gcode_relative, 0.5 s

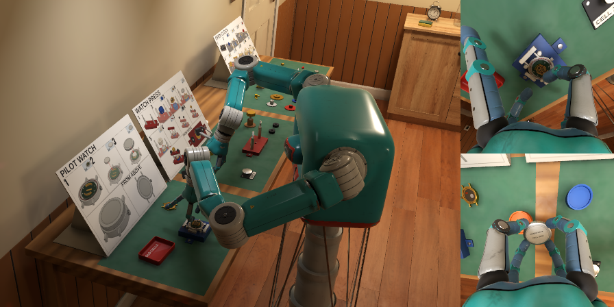R 410 -191 80, 33 2 -94, -84 -46 -30, 41, tips 0 -27 124, 27 0 123, 0 28 123, -27 0 123. L 434 91 68, 1 1 -100, -29 -96 -1, 27, tips 0 20 111, 94 0 111, 0 -20 111, -94 0 111. Base. Camera 331 1489 1108, 0 -87 -50, -100 -3 5

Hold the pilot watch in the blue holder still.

T1 G91 G1 X-3.9 Y-56.4 Z0.9 A0.3 B-3.9 C0.0 S26.5
T2 G91 G1 X-0.8 Y-1.2 Z-0.7 A0.0 B0.4 C0.1 S27.5
